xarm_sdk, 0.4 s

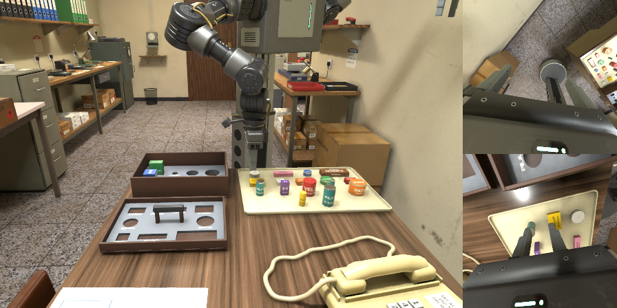R 387 -446 101, -1 0 -100, -83 56 1, 34. L 538 377 567, 0 0 -100, 0 -100 0, 110. Base. Camera 1045 -1031 489, -74 56 -37, 60 80 0
right.set_servo_cartesian([386.7, -446.4, 101.0, 179.7, 0.0, -124.3])
right.set_gripper_position(263)
left.set_servo_cartesian([538.3, 376.8, 566.9, -180.0, 0.0, 0.0])
left.set_gripper_position(850)
base.move(0.0, 0.0, 0.0)

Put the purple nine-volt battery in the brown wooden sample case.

right.set_servo_cartesian([455.9, -389.7, 94.3, 179.8, -0.1, -124.2])
left.set_servo_cartesian([538.4, 376.6, 566.8, -180.0, 0.0, 0.0])
